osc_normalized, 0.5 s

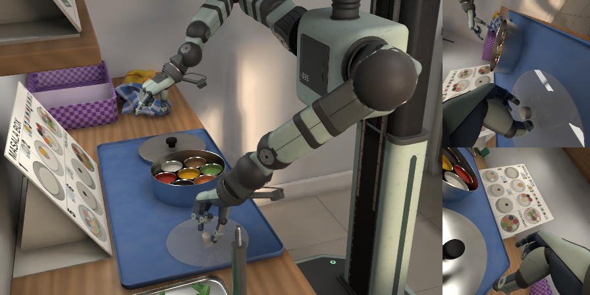R 490 -282 110, 33 -6 -94, 87 39 28, 48, tips 12 -2 104, 13 80 105, 5 36 62, -8 34 56. L 469 206 26, 32 10 -94, -30 95 0, 23, tips 13 -15 104, 13 -64 106, 5 -36 62, -8 -34 55. Base. Camera 690 1056 655, -26 -86 -44, -95 31 -4

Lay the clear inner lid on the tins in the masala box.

[0.000, 0.000, 0.000, 0.000, 0.000, 0.000, -0.18, 0.000, 0.000, 0.000, 0.000, 0.000, 0.000, 0.000, 0.000, 0.000, 0.000, 0.000, 0.000, 0.000, 0.000, -0.021, 0.000, 0.000, 0.000, 1.00, 0.000, -0.048, -0.002, 0.006, 0.065, -0.004, 0.000, 0.000, 0.000, 0.000, 0.000, 0.000, 0.000, 0.000, 0.000]
